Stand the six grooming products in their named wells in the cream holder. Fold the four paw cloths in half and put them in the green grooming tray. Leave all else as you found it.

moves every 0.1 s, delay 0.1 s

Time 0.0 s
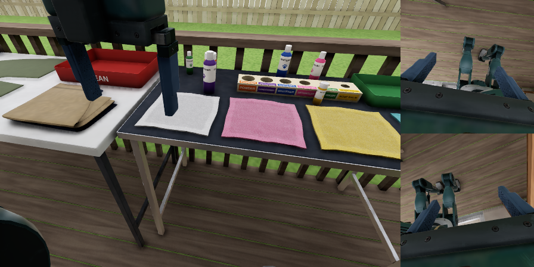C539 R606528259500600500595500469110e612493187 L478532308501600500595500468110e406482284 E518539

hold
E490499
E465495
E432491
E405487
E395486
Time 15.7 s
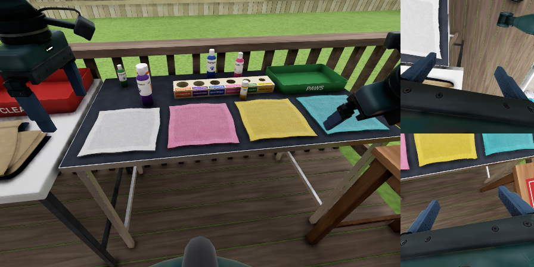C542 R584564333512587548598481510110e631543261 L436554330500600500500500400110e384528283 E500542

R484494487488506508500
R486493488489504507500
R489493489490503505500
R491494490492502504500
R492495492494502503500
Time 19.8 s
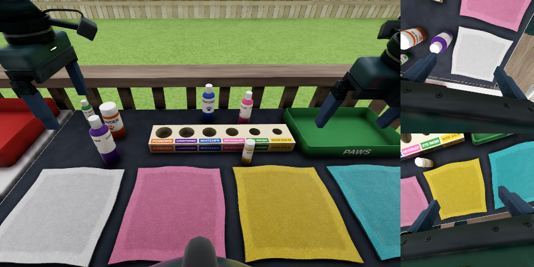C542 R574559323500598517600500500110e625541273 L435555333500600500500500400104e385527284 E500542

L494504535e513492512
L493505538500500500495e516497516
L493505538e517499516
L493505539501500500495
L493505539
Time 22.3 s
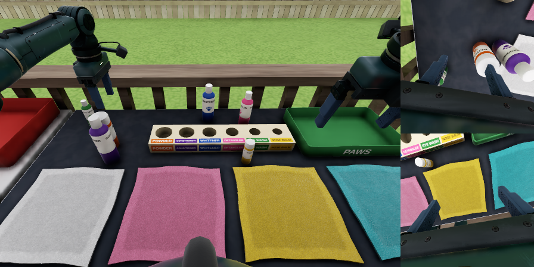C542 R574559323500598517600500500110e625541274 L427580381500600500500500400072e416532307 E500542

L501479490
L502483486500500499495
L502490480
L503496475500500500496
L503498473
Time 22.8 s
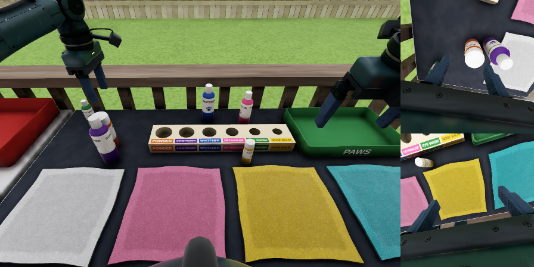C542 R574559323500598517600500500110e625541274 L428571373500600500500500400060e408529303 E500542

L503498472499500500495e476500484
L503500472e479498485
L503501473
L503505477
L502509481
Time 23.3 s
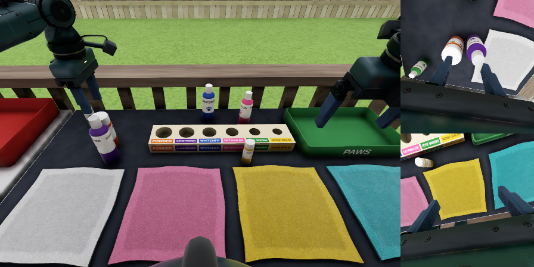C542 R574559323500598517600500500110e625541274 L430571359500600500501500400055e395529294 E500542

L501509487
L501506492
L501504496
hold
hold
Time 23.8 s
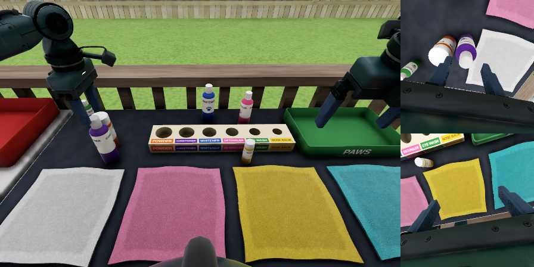C542 R574559323500598517600500500110e625541274 L430575353500600500501500400055e390531291 E500542

hold
L500504501
L500509501
L500513501
L500514501
L500514500
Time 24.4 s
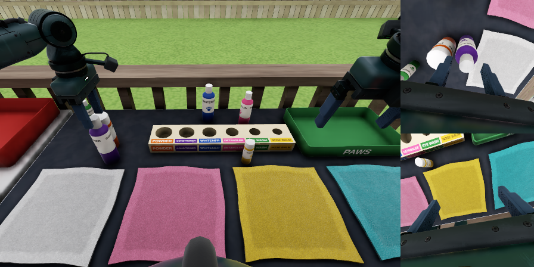C542 R574559323500598517600500500110e625541274 L431579354500600500501500400055e390532291 E500542

L500511500
hold
L500502500
hold
hold
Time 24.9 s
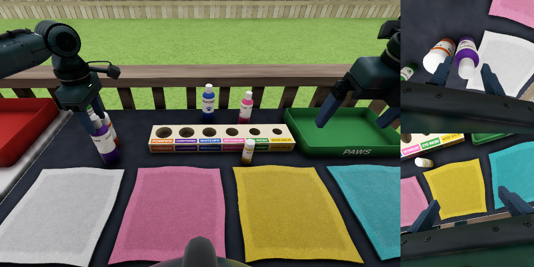C542 R574559323500598517600500500110e625541274 L431583354500600500500500400055e390534291 E500542

L500500500501500500495
hold
L499500500500500500495
hold
L500500500500500500495
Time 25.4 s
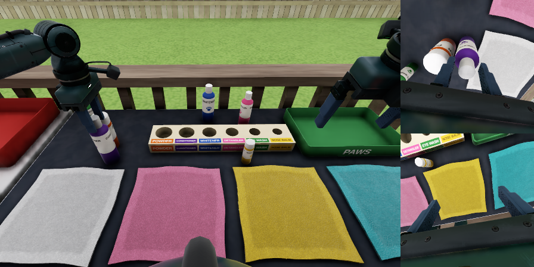C542 R574559323500598517600500500110e625541274 L430583354500600500500500400045e390534290 E500542

hold
L500500500500500500495
hold
L500500500500500500495
hold
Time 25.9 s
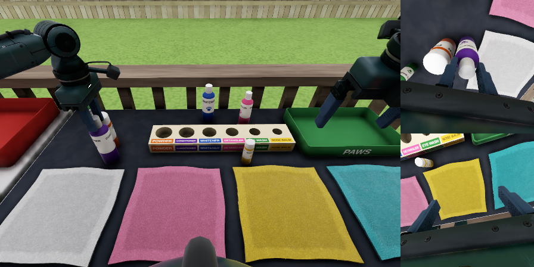C542 R574559323500598517600500500110e625541274 L430583354500600500500500400031e390535290 E500542

L500500500500500500495
hold
L500500500500500500495
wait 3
L500496500
L501492500
L502485500
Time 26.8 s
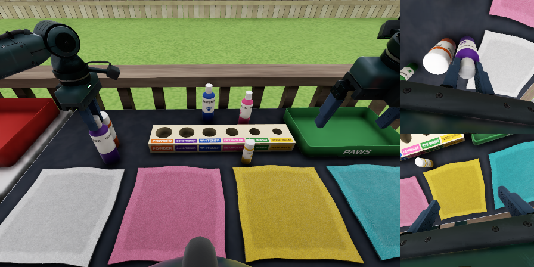C542 R574559323500598517600500500110e625541273 L430582354500600500500500400027e390534290 E500542

L502481499
L503475499
L505473500500501500500e505486503
L510476502e508486505
L515482504
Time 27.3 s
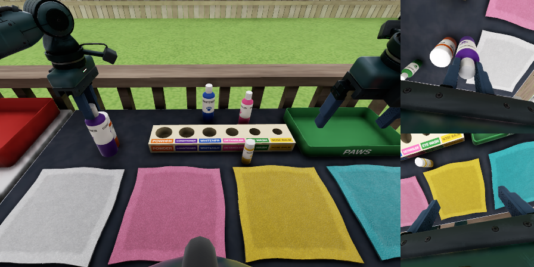C542 R574559323500598517600500500110e625541273 L432572353500600500500500400027e391530291 E500542

L521490507
L526495510
L529498511
L530499511
L530499510
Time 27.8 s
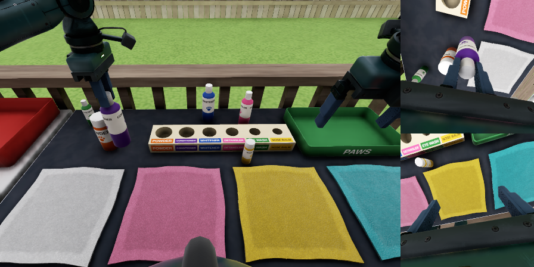C542 R574559323500598517600500500110e625541274 L444566358500600500500500400027e400527298 E500542

L529499510
L529499511
L529499511e528495513
L530499511e529494511
L530499511
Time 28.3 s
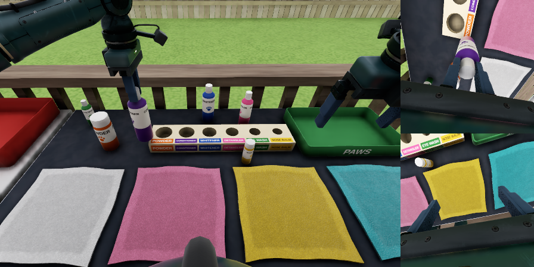C542 R574559323500598517600500500110e625541274 L460567363500600500500500400027e414526305 E500542

L529499511500500500500
L529499511
L529499511
L529500511
L526502509
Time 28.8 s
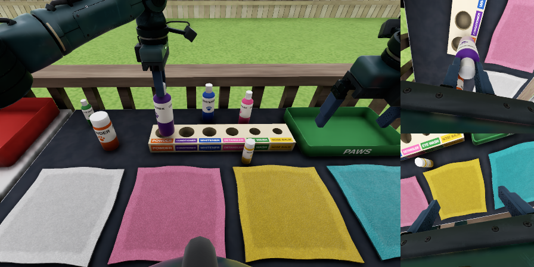C542 R574559323500598517600500500110e625541274 L476566370500600499500499400027e432525310 E500542

L522504508
L517505507
L514506505
L510505504
L506503503
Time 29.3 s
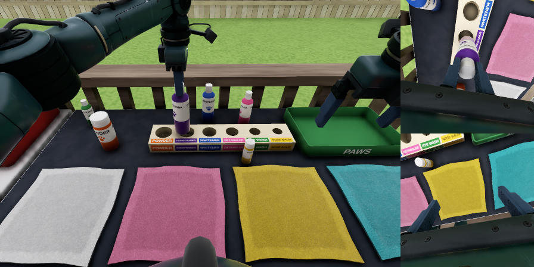C542 R574559323500598517600500500110e625541274 L488569374500600499500499400027e448526311 E500542

L503501501
hold
hold
hold
hold
L501500501
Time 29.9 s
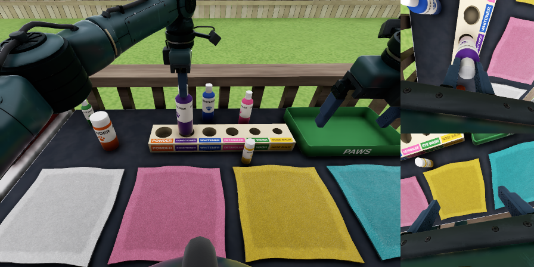C542 R574559323500598517600500500110e625541274 L489570374500600500500500400027e451527311 E500542

L501502501
L502504501
L501505501500499500500
L501506500
L500507500
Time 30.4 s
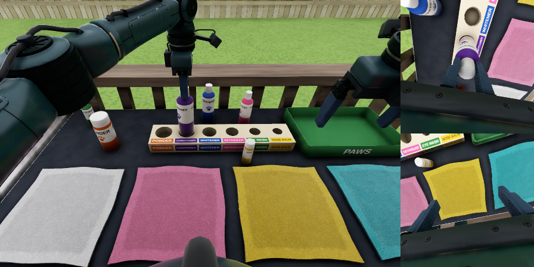C542 R574559323500598517600500500110e625541274 L490572375500600500500500400027e452528311 E500542

L499507500
L500507500
L500507499
L500507499
L500506500
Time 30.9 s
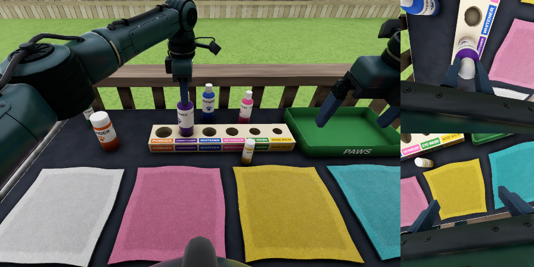C542 R574559323500598517600500500110e625541274 L490577375500600500501500400027e451530312 E500542

L500506500
L500504500
L500502500
hold
L500500500
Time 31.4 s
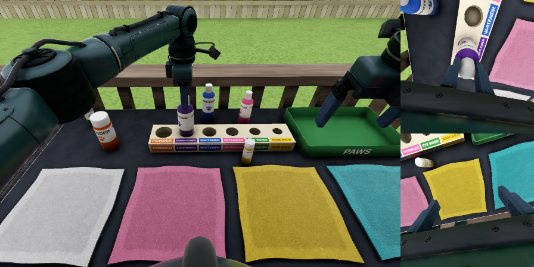C542 R574559323500598517600500500110e625541274 L490580375500600500501500400027e450532312 E500542

hold
hold
L500500499
L500501499501500500500
L500501500e498497501
L500501500
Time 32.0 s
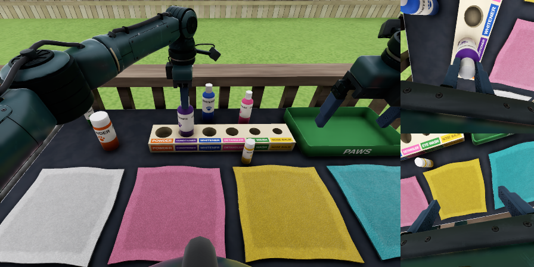C542 R574559323500598517600500500110e625541274 L490580375500600500500500400027e449532312 E500542

hold
hold
hold
L500501500500501500525
hold
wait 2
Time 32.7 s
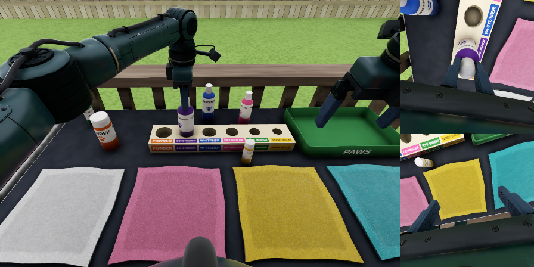C542 R574559323500598517600500500110e625541274 L490581375500600501500501400027e449532312 E500542

hold
hold
hold
hold
hold
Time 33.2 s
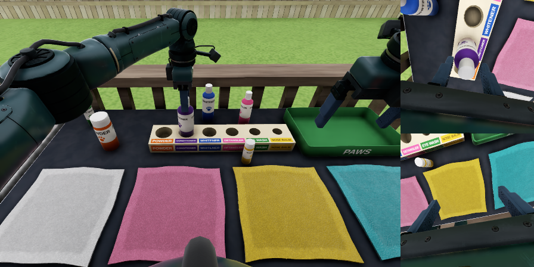C542 R574559323500598517600500500110e625541274 L490581375500600501500501400052e449532312 E500542

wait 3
L500496500
L500491500
L500485500
L500481500499499500503
L497478500
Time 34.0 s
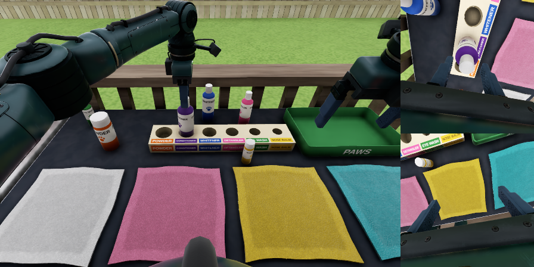C542 R574559323500598517600500500110e625541274 L490576375500600500500500400052e449530312 E500542

L493477500500500500504
L483484499500500500500
L474493497500500500503
L468500497
L466502496499500500503e464500497
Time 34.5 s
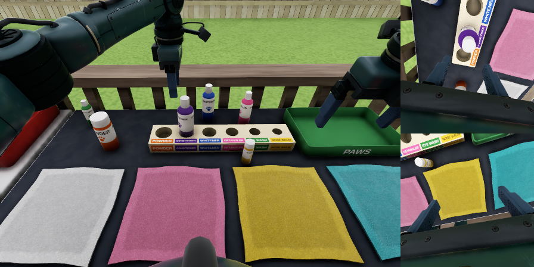C542 R574559323500598517600500500110e625541274 L481568374500600500500500400060e444526311 E500542

L465502496e466497495
L465502496500500500503e467499495
L466503496
L466503497500500500503
L466502497
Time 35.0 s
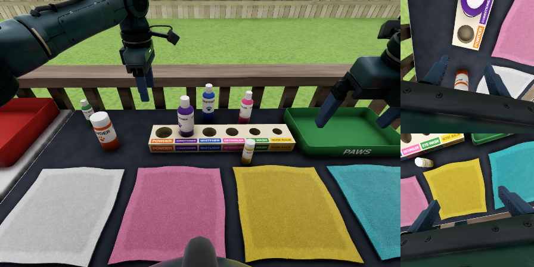C542 R574559323500598517600500500110e625541274 L463569372500600500500500400069e425526309 E500542

L466502496499500500503
L466502496
L466502496500500500503
L465502497
L466503497500500500503
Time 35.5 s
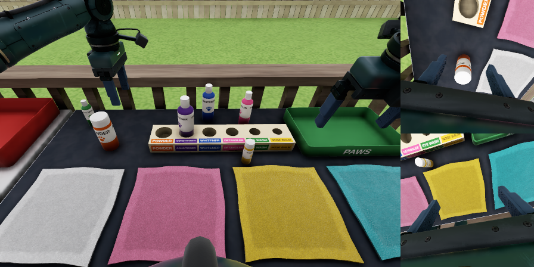C542 R574559323500598517600500500110e625541274 L444570370500600500500500400075e411528305 E500542

L469506497e482501490
L472511497e484502491
L477516498
L483520498
L488519499
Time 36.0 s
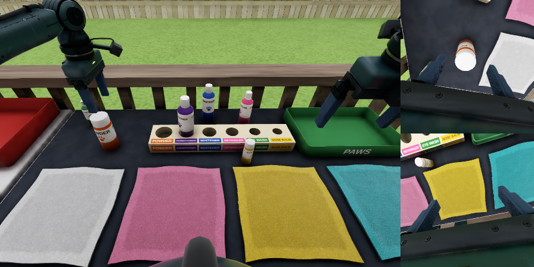C542 R574559323500598517600500500110e625541274 L428576369500600500500500400078e402530300 E500542

L491516499
L494512499
L496508500
hold
hold
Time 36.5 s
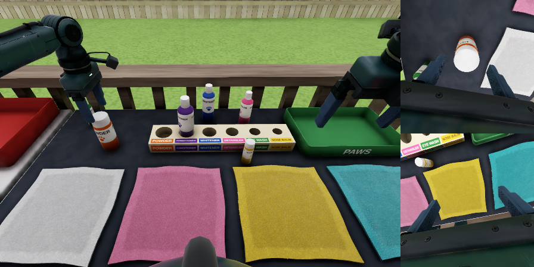C542 R574559323500598517600500500110e625541274 L425583369500600500500500400078e399534298 E500542

hold
L500504500
L500507500
L500510500
L500512500
L500513500
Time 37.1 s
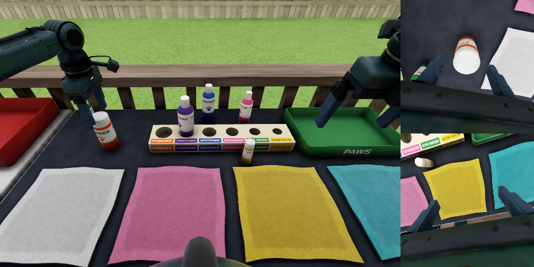C542 R574559323500598517600500500110e625541274 L425586369500600500500500400078e399535298 E500542

L500512500
L500510500
L501508501
hold
L500501500
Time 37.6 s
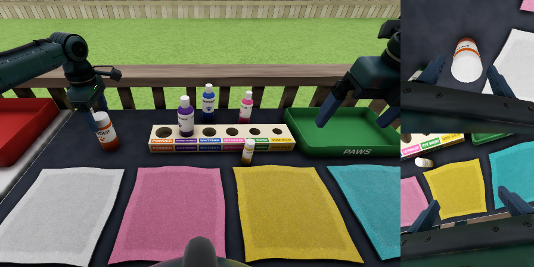C542 R574559323500598517600500500110e625541274 L425592369500600500500500400078e399538298 E500542

hold
hold
L500500500500500500495
hold
hold
L500500500500500500495
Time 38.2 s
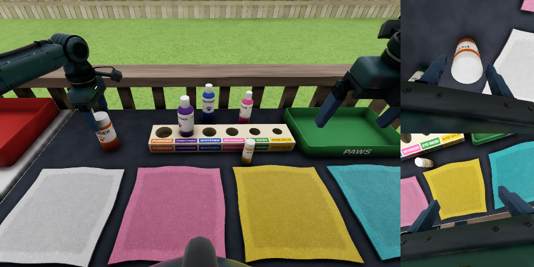C542 R574559323500598517600500500110e625541274 L425592369500600500500500400073e399538298 E500542

hold
L500500500500500500495
hold
L500500500500500500495
hold
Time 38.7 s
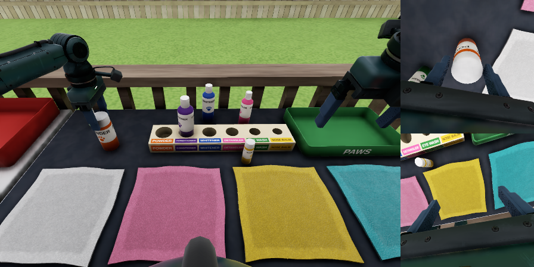C542 R574559323500598517600500500110e625541274 L425592369500600500500500400059e399538298 E500542

L500500500500500500495
hold
L500500500500500500495
hold
L500500500500500500495
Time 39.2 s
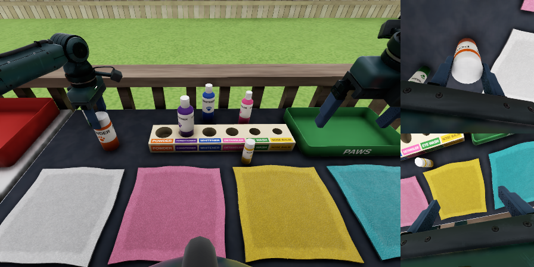C542 R574559323500598517600500500110e625541274 L425592369500600500500500400051e399538298 E500542

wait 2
L501496500
L501491500
L502483500
L503478500
L505473501e504485502
L508473502
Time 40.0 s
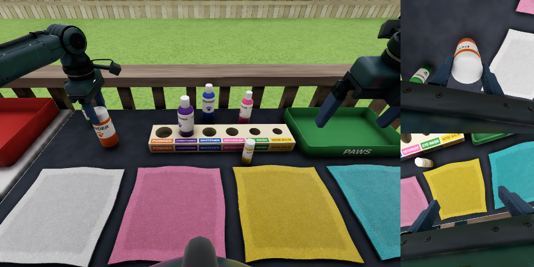C542 R574559323500598517600500500110e625541274 L425586369500600500500500400051e399536298 E500542

L514479502
L521488503
L526494504500500501500
L530497504
L531499504
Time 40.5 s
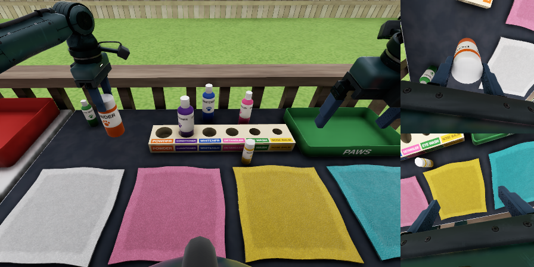C542 R574559323500598517600500500110e625541273 L434577370500600500500500400051e405531302 E500542

L531500504
L531500504
L531499504e521495508
L531499504
L531499504
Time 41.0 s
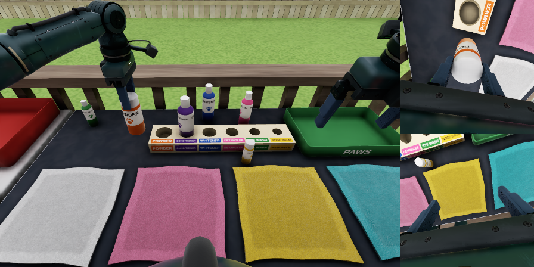C542 R574559323500598517600500500110e625541273 L452577372499600500500500400051e416530307 E500542

L530501503
L527503503
L522506503
L518508502
L513507501
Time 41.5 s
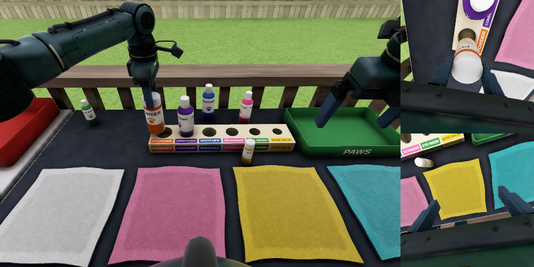C542 R574559323500598517600500500110e625541274 L467578374499600500500500400051e428531310 E500542

L508504501
L503501501
hold
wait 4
L500499499
hold
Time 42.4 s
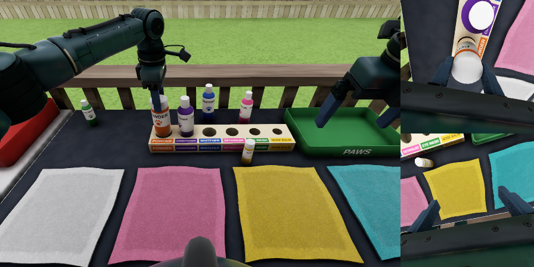C542 R574559323500598517600500500110e625541274 L471581375499600500500500400051e431532311 E500542

hold
hold
L500501501
L501502501501500499500
L501505501
L500506500
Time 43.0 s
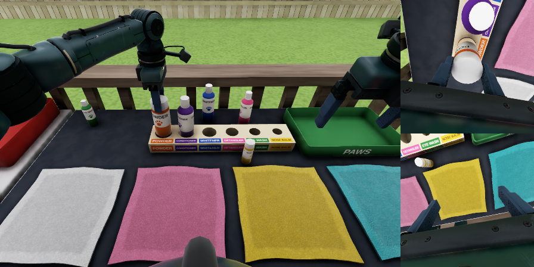C542 R574559323500598517600500500110e625541273 L471581375500600501500501400051e431532311 E500542

L500507500
L500508500
L500508500
L500507500
L500507500
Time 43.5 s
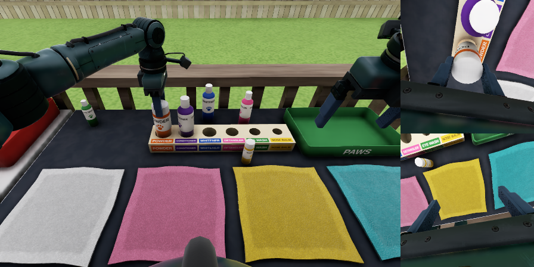C542 R574559323500598517600500500110e625541273 L471586375500600501500501400051e430535311 E500542

L500508500
L500507500
L500506500
L500505500
L500503500
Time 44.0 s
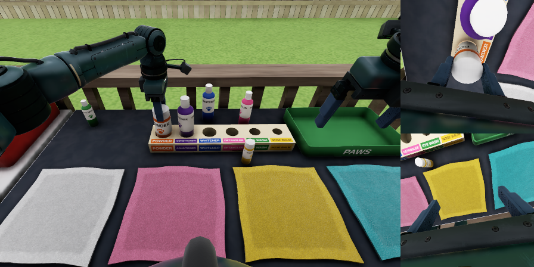C542 R574559323500598517600500500110e625541274 L471590375500600501500501400051e430537311 E500542

hold
hold
L500502500500500500523
hold
hold
hold
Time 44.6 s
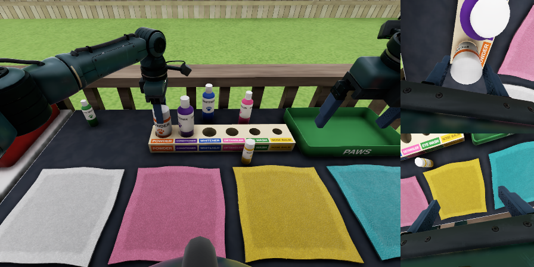C542 R574559323500598517600500500110e625541273 L471591375500600501500501400066e430537311 E500542

hold
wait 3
L500497500
L500493500
L500489500
L499486500e500490500
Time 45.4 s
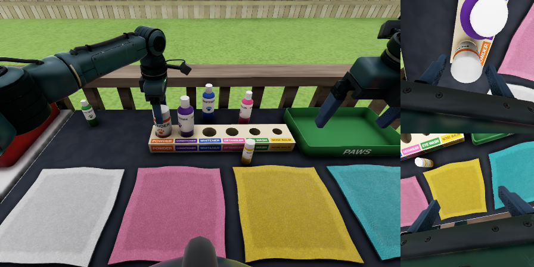C542 R574559323500598517600500500110e625541274 L471589375500600501500501400074e430537311 E500542

L499482500e502486501
L499479500e503487501
L497479500500499500500
L494480500500497500497
L488486501501493500500
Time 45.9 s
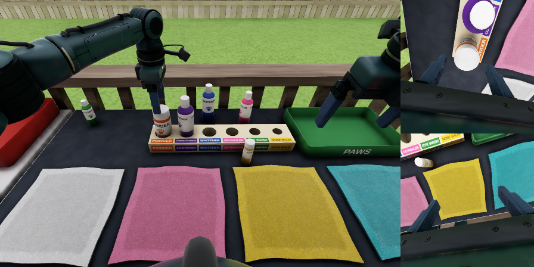C542 R574559323500598517600500500110e625541274 L470579375500600501501501400074e430531311 E500542

L483492502503489499500
L479496502504486499500
L478497502504485499497
L478498502504485499500
L478498502504485499500
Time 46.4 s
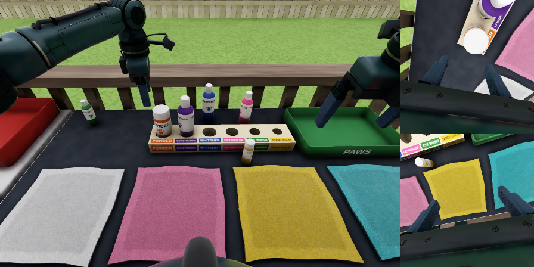C542 R574559323500598517600500500110e625541274 L461575376501600506522506403068e422529309 E500542

L478498502504485499500
L478498502504486499496
L478498502503486499500
L477498502503485499500
L477498502504485499500e484498492
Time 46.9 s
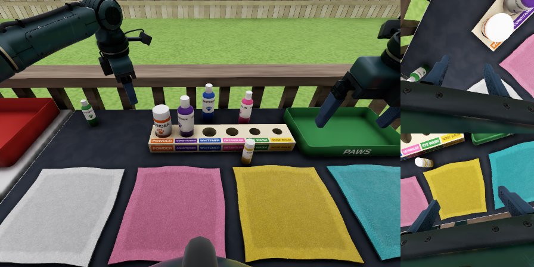C542 R574559323500598517600500500110e625541274 L449574377500599513548512413064e412530305 E500542

L478498502504485499496e484496490
L479498502504486498500
L479499503504486498500
L480501504505486498500
L482502505505486497497
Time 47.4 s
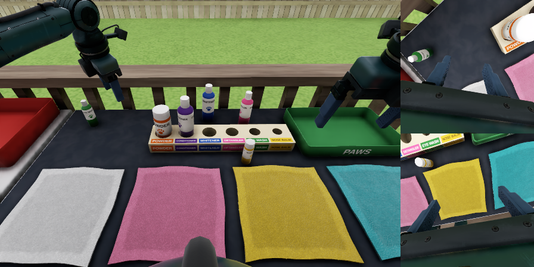C542 R574559323500598517600500500110e625541274 L436573378499598521571516431060e403529300 E500542

L483503506505486496500
L483504506505486496500
L483504506505487497500
L482503506506486497496
L483503507506486496500
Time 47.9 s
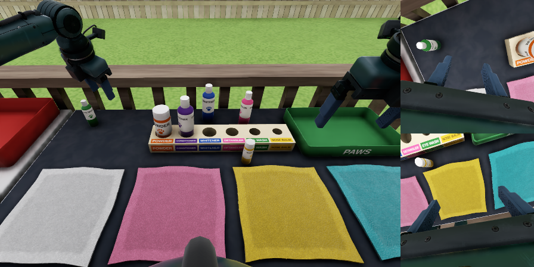C542 R574559323500598517600500500110e625541274 L427574381498595530587516454057e398531297 E500542

L483503507505486496500
L482503506505487497500
L482503506506487496497
L482503506506486496500e493501495
L483503506505486496500e494500494
